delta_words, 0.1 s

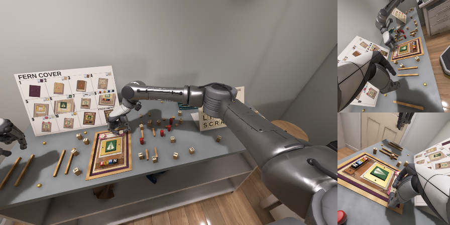R -235 516 434, 3 98 -19, -97 -2 -23, 8, tips 17 33 122, 19 66 124, 7 48 70, -11 45 62. L -509 388 253, 0 100 0, -73 0 -69, 11, tips 15 -31 134, 17 -69 136, 7 -47 80, -11 -44 71. Base. Head -13 41. Camera 540, 0 66 75, 100 0 0

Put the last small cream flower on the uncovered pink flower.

R down 3 close 8t501505499i500494498m500500500r500500500 L right 0 open 1t499500500i500500500m499500500r500500500 B500500500
